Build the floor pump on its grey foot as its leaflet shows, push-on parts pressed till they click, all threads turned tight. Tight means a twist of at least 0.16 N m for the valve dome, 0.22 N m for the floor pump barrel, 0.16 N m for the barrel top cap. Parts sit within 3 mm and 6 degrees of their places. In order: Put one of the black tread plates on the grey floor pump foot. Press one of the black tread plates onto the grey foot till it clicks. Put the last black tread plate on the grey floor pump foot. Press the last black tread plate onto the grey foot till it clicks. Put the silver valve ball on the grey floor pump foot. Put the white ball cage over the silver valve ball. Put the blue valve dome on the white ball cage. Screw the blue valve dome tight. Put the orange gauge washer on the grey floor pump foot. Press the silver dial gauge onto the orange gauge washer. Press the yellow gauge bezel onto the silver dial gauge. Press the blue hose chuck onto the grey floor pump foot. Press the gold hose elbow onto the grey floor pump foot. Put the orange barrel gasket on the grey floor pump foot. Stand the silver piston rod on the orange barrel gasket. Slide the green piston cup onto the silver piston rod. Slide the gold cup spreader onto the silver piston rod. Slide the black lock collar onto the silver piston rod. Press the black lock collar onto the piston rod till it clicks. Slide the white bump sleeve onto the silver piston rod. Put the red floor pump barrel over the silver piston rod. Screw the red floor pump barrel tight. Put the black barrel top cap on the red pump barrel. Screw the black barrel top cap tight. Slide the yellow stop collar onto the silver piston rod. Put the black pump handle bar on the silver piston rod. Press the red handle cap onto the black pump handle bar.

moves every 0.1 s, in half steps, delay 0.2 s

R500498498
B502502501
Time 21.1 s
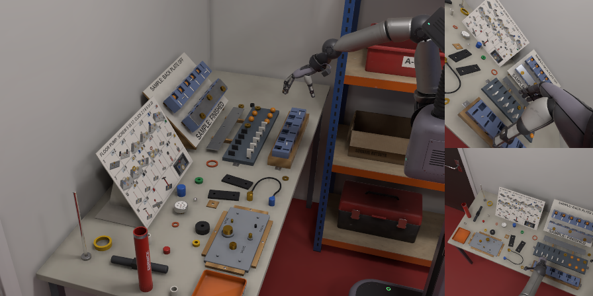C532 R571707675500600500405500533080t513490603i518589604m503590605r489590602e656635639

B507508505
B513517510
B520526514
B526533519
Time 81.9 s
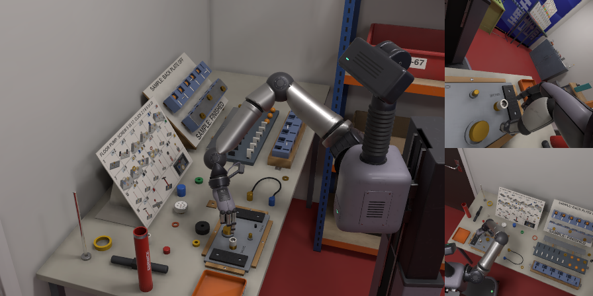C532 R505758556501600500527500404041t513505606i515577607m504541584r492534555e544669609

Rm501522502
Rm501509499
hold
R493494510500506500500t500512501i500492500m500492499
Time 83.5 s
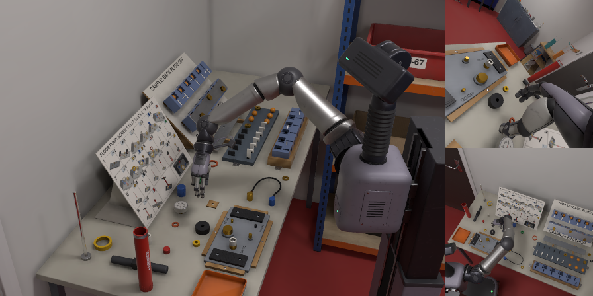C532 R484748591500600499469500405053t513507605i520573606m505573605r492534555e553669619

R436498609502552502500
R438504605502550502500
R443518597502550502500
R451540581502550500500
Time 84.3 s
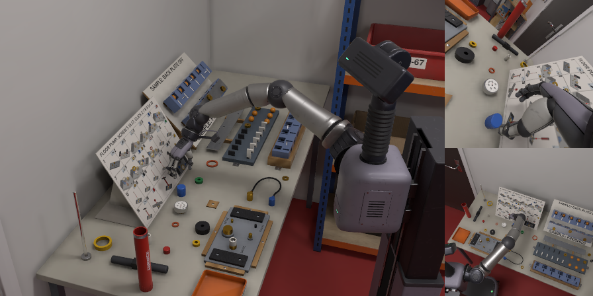C532 R466755621501600500424500435058t513504605i520575606m505575605r492534556e547680620

R500540502
hold
hold
hold
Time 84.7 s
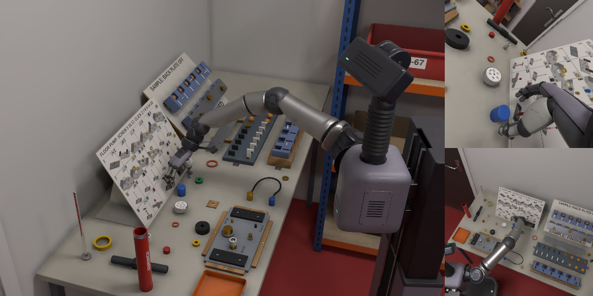C532 R464765623500600500419500441058t513504605i520575606m505575605r492534556e545687620

hold
R502514498t500503500i500497500m500496500
R502530498i500496500m500495500
R502540498t500503500i500496500m500495500
R502540498t500503500i500496500m500497500
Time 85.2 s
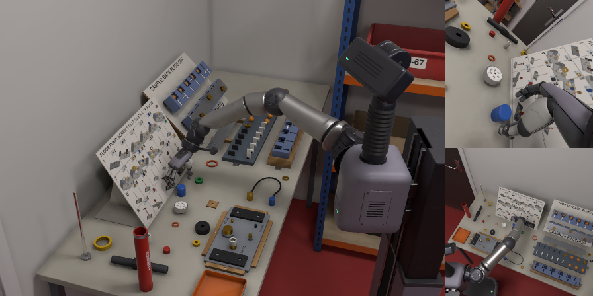C532 R464766623500600500419500441057t513504605i520574606m505574605r492534556e544688620

R502528498t500503500
R502516498i500499500m500498500r500500499
R502508498i500499500m500499500r500499500
Rt500502500i500498500m500498500
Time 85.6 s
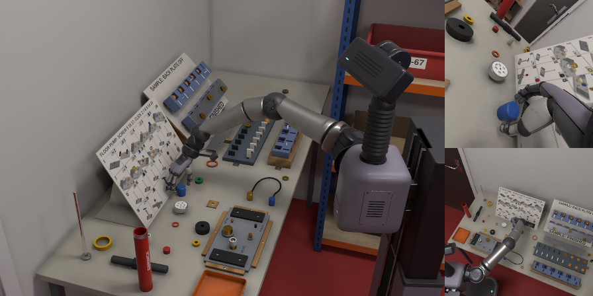C532 R464772623500600500419500441048t513508605i520569606m505569605r492534556e543692620

Rt500501500i500499500m500501500
Rt500503500i500496500m500496500
Rt500504500i500495500m500495500r500501500
Rt500504500i500495500m500495500
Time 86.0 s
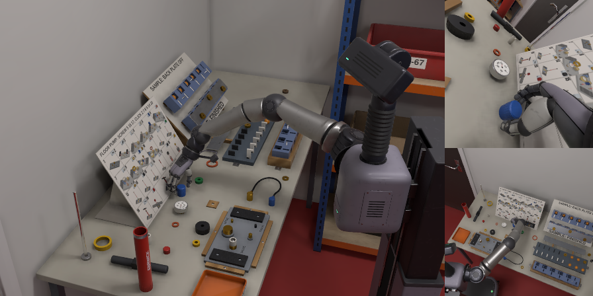C532 R464773623500600500419500441045t513510605i520568606m505568605r492533556e543693620

Rt500505500i500494500m500495500
Rt500504500i500494500m500495500
Rt500505500i500494500m500495500
Rt500505500i500494500m500495500
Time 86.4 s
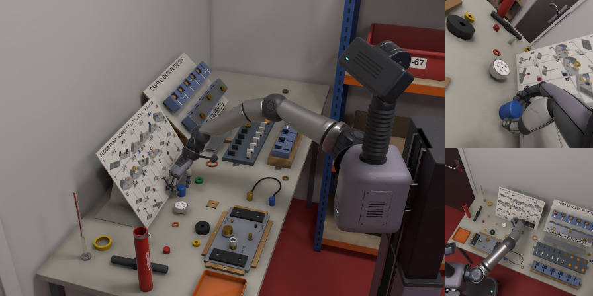C532 R464773623500600500419500441033t513515605i520561606m505561605r492534556e543693620

Rt500505500i500494500m500495500
Rt500500499i500499500m500497500
Rt500506499i500497499m500498499r500500499
Rt501511497i499495498m500497498r500500497
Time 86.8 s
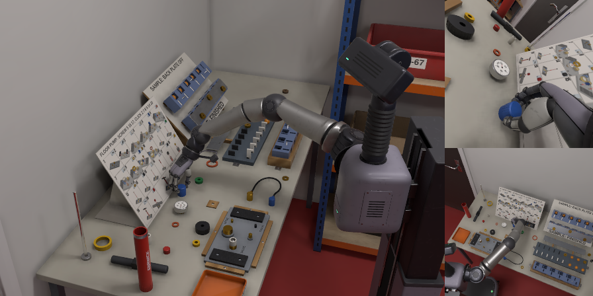C532 R464773623500600500419500441026t513518605i520556606m505557606r492534556e543693620

hold
Rt501511498m500496499
R502492498i499494499m500495499r500500498
R502484500r500500498
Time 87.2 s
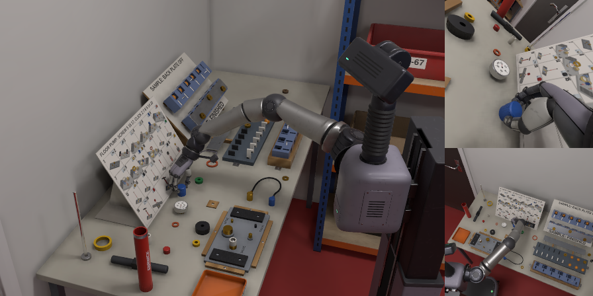C532 R464773623500600500419500441024t513519604i520556606m505557605r492534553e543693620

R502472500m500495498r500500498
R502464498
R502456498r500500498
R500452498
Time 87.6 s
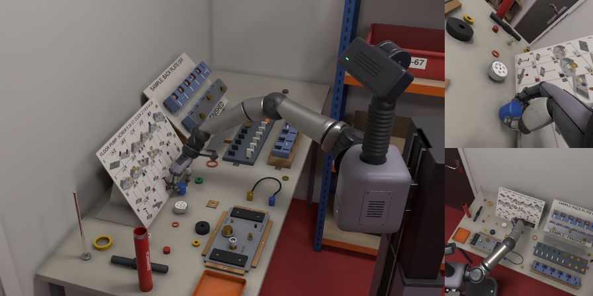C532 R465771623500600500419500441024t513519604i520555606m505556605r492534551e544691620

R500462498
R502476498r500501498
hold
hold
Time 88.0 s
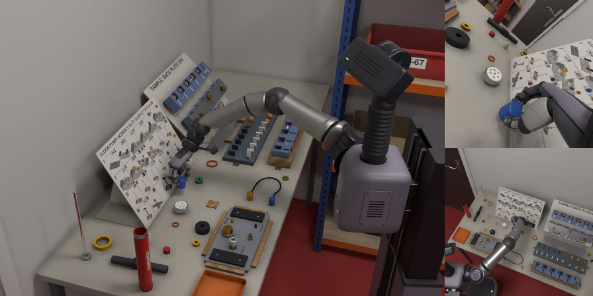C532 R464765623500600500419500441024t513519605i520555606m505556605r492534549e545687620

hold
R500496498t501510498r499501499
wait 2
R513496477500488500500
R526492457500474500500
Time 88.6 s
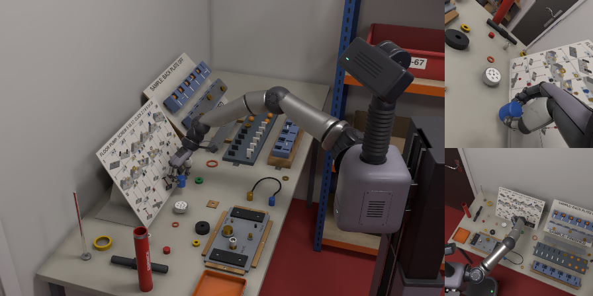C532 R464764623500600500419500441024t513519605i520555606m505556605r491536547e545686620

R540490436498462500500
R546488424498454498500
R551488419498450498500
R553488417500448498500
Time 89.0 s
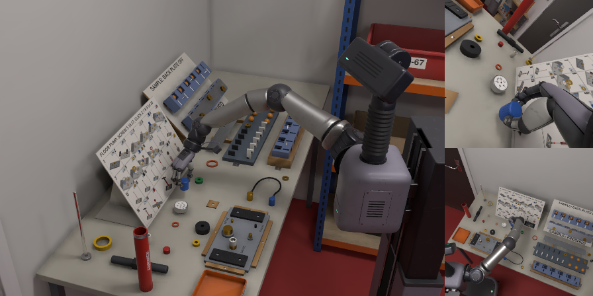C532 R468763617500600500428500431024t513518605i520555606m505556605r491536547e546684621

R553488415500448500500
R553488415500448500500
R553488415498448498500e501476488
R551488415498448498500
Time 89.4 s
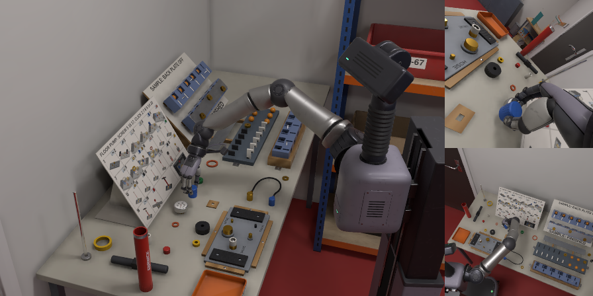C532 R476761604501600500450500413024t513518605i520555606m505556605r491536547e548680621

R551488415498448498500
R551488415498448498500
R553488415500448498500
R553488415500446498500
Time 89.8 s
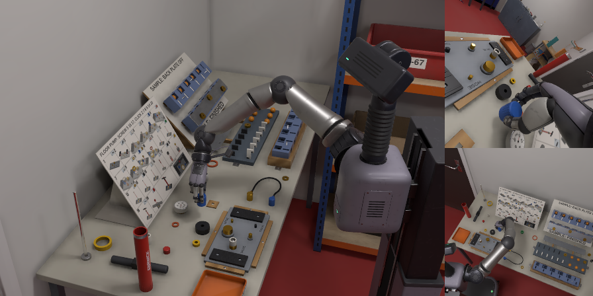C532 R484760590501600499477500403024t513519605i520555606m505556605r491536547e548677619

R553488415500448500500
R553490417498448500500
R553490417498448500500
R553490417498448498500
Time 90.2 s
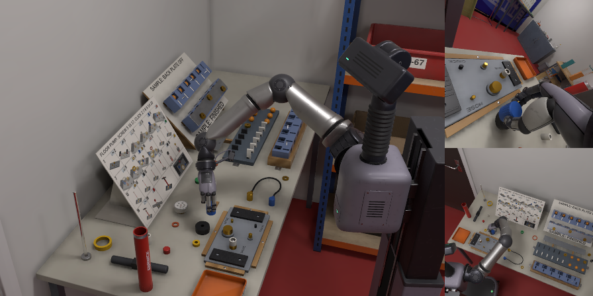C532 R491758579502600500502500400024t513519605i520555606m505556605r491536547e547674616

R551488415500448498500
R551490415500448498500
R551490417500448498500
R548496421498450498500
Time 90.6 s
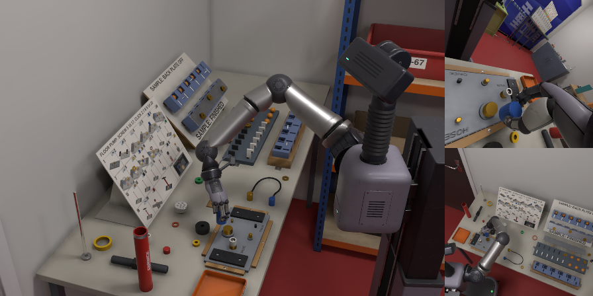C532 R500757564502600500534499406024t513519605i520555606m505556605r491536547e544672611

R537512440498462500500
R524530461500476500500
R513530479
R507520490
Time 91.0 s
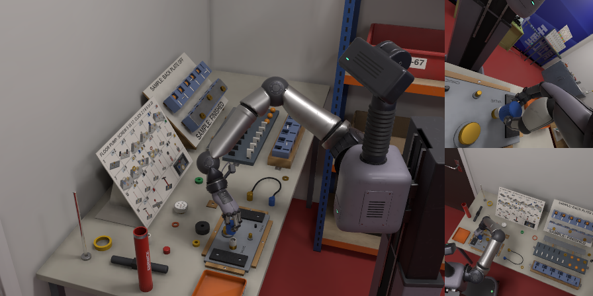C532 R507757553503600500556499417024t513519605i520555606m505556605r491536547e540671604

hold
hold
R502500498
hold
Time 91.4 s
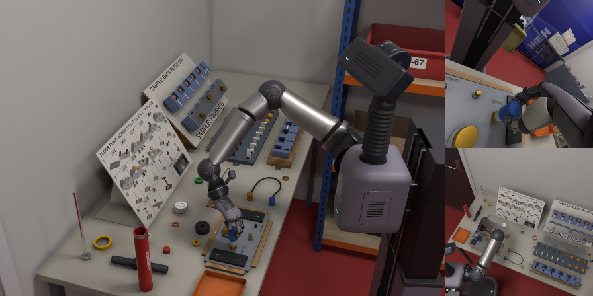C532 R508760551503600501559499419024t513519605i520555606m505556605r491536547e538673602

hold
R500500498
R500502498
R502510498
R502518498
R502526498
R500532498
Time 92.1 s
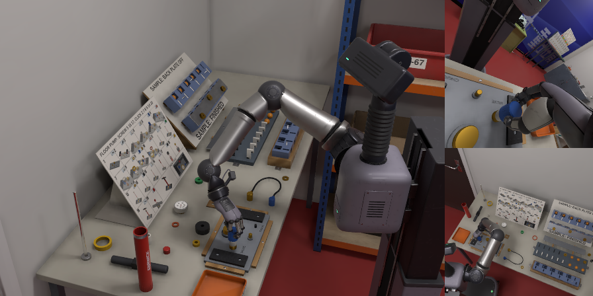C532 R508761551503600501559499419024t513519605i520555606m505556605r491536547e538673602

R500532498
R500528498
R502520498
hold
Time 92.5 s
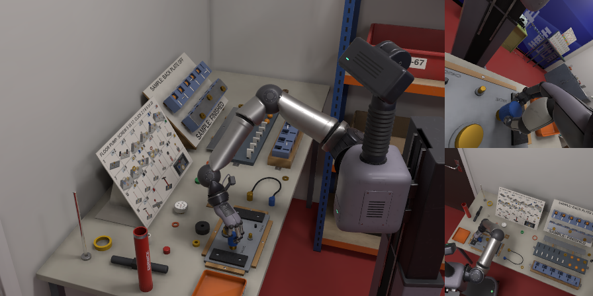C532 R508766551503600501559499419024t513519605i520555606m505556605r491536547e536676602

hold
hold
R500500498500544500500t502512498i499493498
R500500496500588500500t502518496i499490497m499493498
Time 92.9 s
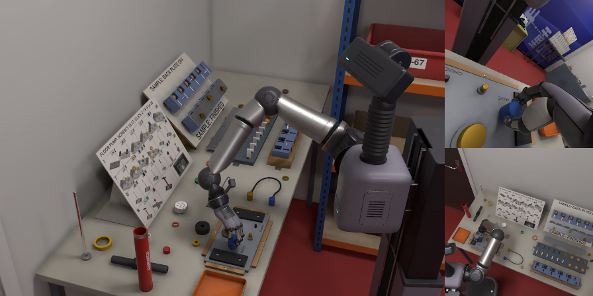C532 R508768551503600501559499419024t513518605i520555606m505556605r491536547e535677601

R498500498500622500500t502520494m499492497
R498500498500636500500t502521494i499489496
R498500498498640500500m500492497
R498500498498642500500i498490497
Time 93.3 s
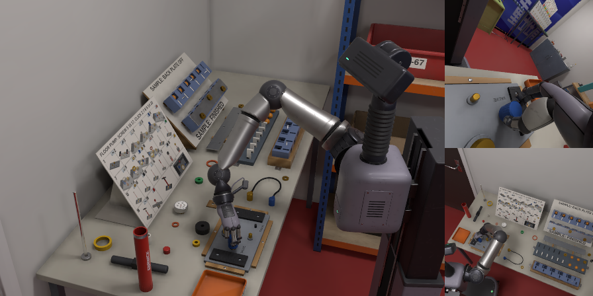C532 R508769551503600500517499402023t513519604i520554606m505555605r491536547e539675606

R498500500500644500500
R496500500500644500500e508482494
R498500500500644500500
R498500502502642500500
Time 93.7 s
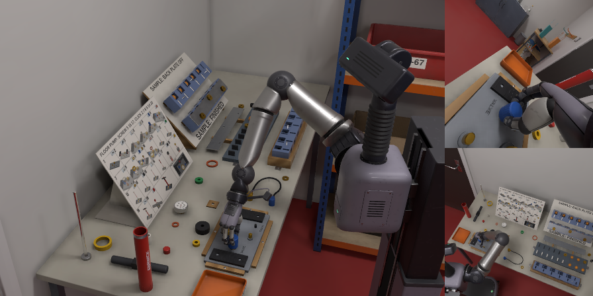C532 R508769550502600497443498418023t512518605i520553605m505555605r491536547e545669610

R500500504502642500500e461514454
R500500504502642500500
R502500504502644500500
R502500502502644500500
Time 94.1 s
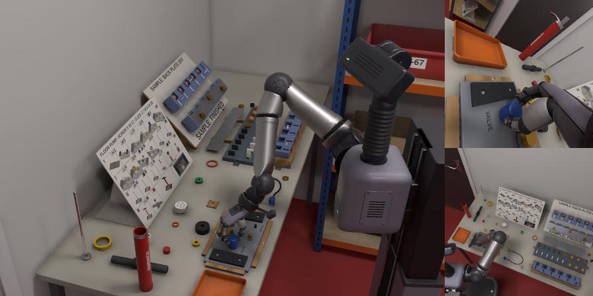C532 R507769551500600496402499483023t512518605i520553605m505555605r491536547e543668606

R502500500502642500500e450536419
R502500500502642500500
R504500500502642500500
R504500498502644500500
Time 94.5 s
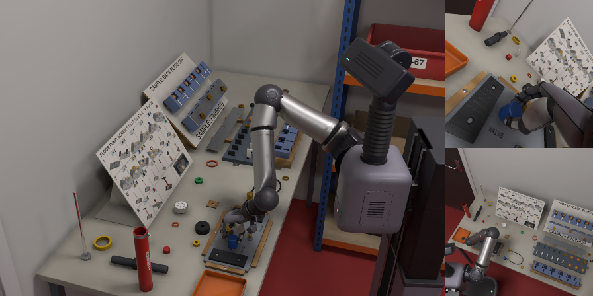C532 R507769551498600497413499550023t513518605i520553605m505555605r491536547e535672594

R504500498502644500500
R504500498500644498500
R504500496500642498500
R504500496500642498500
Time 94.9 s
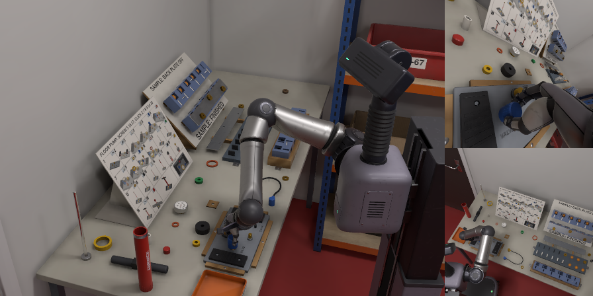C532 R507769552496600500474499597023t513518605i520553605m505555605r491536547e530679585

R504500496500644500500
R502500496500644500500
R502500496500644500500
R502500496500642500500
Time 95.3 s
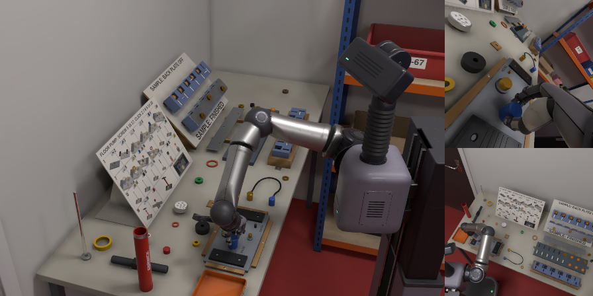C532 R508769552498600503558499581023t512518605i520554605m505555605r491536547e527686584

R502500496500642500500t504521495m500493498
R500500496500642498500
R500500496500644498500
R500500496500644498500
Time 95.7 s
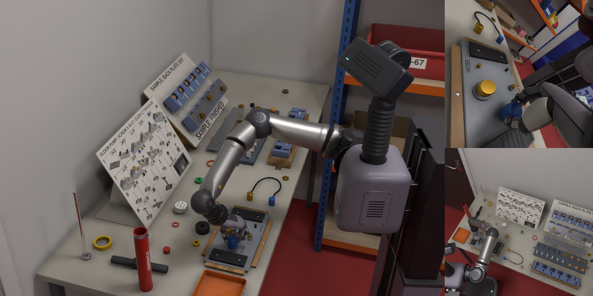C532 R508769551500600503597500526023t513518605i520554605m505555605r491536547e528691590

R500500498500644500500
R500500498500644500500
R500500498500644500500e565490600
R500500498498636500500
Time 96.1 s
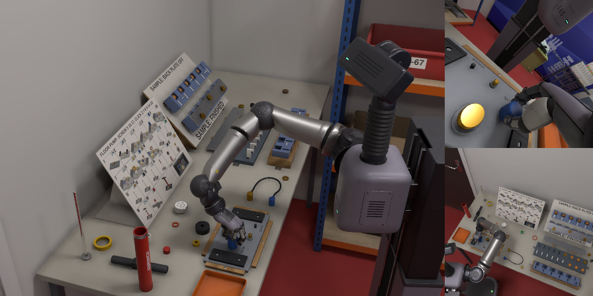C532 R508769551502600502586499450023t513519605i520554605m505555605r491536547e532691603

R500500498496598500500e550496565
R500500498496556500500
R500500498498524500500
hold
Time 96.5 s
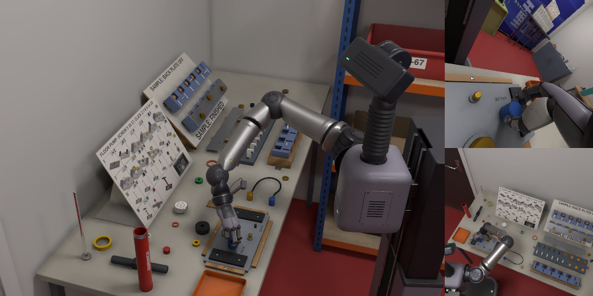C532 R508769551503600500527499404023t513519605i520554606m505556605r491536547e542689617

hold
R502500498
hold
Rt502516496i499492498m500494498
Rt501505499i499497499m500498499
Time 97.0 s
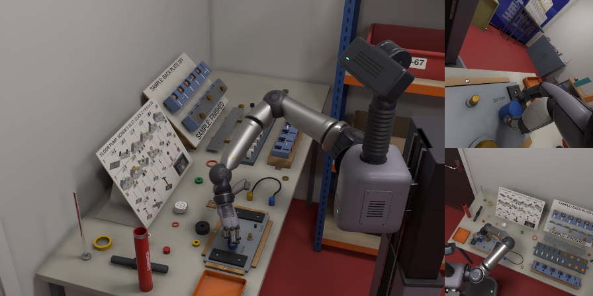C532 R508769551503600499520498402023t513519605i520554606m505556605r491536547e543689619

Rt500499500i500501500m500501500
R502500498500496500500t500498500i500502500m500502500
R502500498500486500500t500497500i500503500m500503500
R500500498500448502500t500496500i500504500m500504500
R500498498502408502500t500496500i500507500m500506500r500499504
R500498498500378504500t500499500
R500498500500362504500r501499504
